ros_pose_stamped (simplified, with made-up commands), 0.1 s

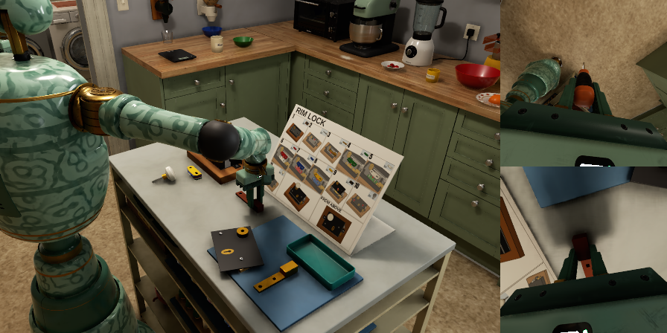R 308 -532 26, 1 0 -100, -86 52 -1, 23. L 402 514 274, 0 0 -100, 100 8 0, 28. Base. Camera -669 -955 797, 78 35 -52, 41 -91 0
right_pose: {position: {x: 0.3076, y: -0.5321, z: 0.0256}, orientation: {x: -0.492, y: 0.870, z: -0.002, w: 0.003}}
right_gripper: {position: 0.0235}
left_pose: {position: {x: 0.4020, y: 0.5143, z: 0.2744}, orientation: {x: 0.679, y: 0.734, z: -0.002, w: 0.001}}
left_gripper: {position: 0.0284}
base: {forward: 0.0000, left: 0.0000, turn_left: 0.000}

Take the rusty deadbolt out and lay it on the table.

right_pose: {position: {x: 0.3080, y: -0.5322, z: 0.0211}, orientation: {x: -0.492, y: 0.870, z: -0.001, w: 0.000}}
right_gripper: {position: 0.0002}
left_pose: {position: {x: 0.4022, y: 0.5146, z: 0.2744}, orientation: {x: 0.679, y: 0.734, z: -0.002, w: 0.001}}
left_gripper: {position: 0.0000}
